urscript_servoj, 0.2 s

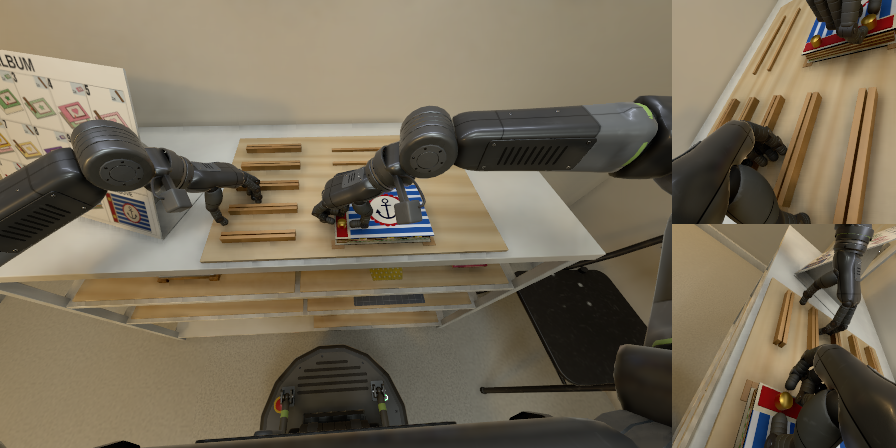R joints 114 41 -105 120 99 -44 -2, 398 -33 895, 1 0 -100, 21 98 0, 16, tips 17 25 107, 17 68 107, 6 44 74, -10 40 64, -22 39 59. L joints 76 62 -62 120 78 -65 11, 460 187 883, 1 0 -100, -70 71 -1, 69, tips 15 -5 124, 21 -89 125, 5 -89 125, -13 -89 122, -27 -92 108. Torso joints 198. Base. Head -3 47. Camera 140 -4 1271, 57 -4 -82, -5 -100 1
servoj([1.9911, 0.7201, -1.8285, 2.0952, 1.7319, -0.7610, -0.0330]) # right
rq_move(213) # right
set_thumb([0.017, 0.025, 0.107]) # right
set_index([0.017, 0.068, 0.107]) # right
set_middle([0.006, 0.044, 0.074]) # right
set_ring([-0.010, 0.040, 0.064]) # right
set_little([-0.022, 0.039, 0.059]) # right
servoj([1.3234, 1.0810, -1.0787, 2.0996, 1.3689, -1.1432, 0.1847]) # left
rq_move(72) # left
set_thumb([0.015, -0.005, 0.124]) # left
set_index([0.021, -0.089, 0.125]) # left
set_middle([0.005, -0.089, 0.125]) # left
set_ring([-0.013, -0.089, 0.122]) # left
set_little([-0.027, -0.092, 0.108]) # left
set_torso([0.198])
set_base([0.000, 0.000, 0.0000])
set_head([-0.0541, 0.8206])

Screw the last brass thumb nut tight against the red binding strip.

servoj([1.8167, 0.6875, -1.6316, 1.9516, 1.9683, -0.9764, -0.5621]) # right
set_thumb([0.017, 0.024, 0.107]) # right
set_index([0.018, 0.069, 0.107]) # right
set_middle([0.006, 0.044, 0.073]) # right
set_ring([-0.010, 0.040, 0.066]) # right
servoj([1.3161, 1.0839, -1.0829, 2.1000, 1.3653, -1.1379, 0.1824]) # left
set_thumb([0.016, -0.006, 0.124]) # left
set_index([0.021, -0.088, 0.125]) # left
set_little([-0.027, -0.092, 0.109]) # left
set_base([0.000, 0.000, 0.0001])
